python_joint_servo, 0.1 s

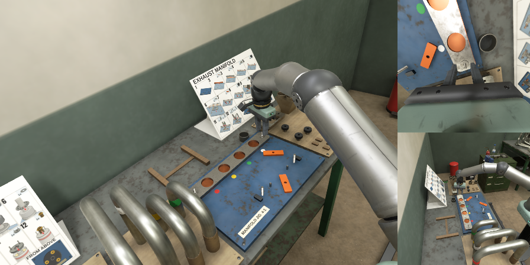R joints 24 59 -12 56 11 65 70, 643 -333 51, 1 0 -100, 97 -24 1, 32. Torso joints 536. Base. Camera 137 336 675, 67 -47 -58, -66 -74 -16
arm.servo_j([0.412, 1.038, -0.205, 0.980, 0.199, 1.134, 1.217])
arm.gripper.move(0.032)
torso.move(0.536)
base.move(0.000, 0.000, 0.000)

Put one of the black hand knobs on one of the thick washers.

arm.servo_j([0.363, 0.946, -0.211, 1.106, 0.195, 1.104, 1.242])
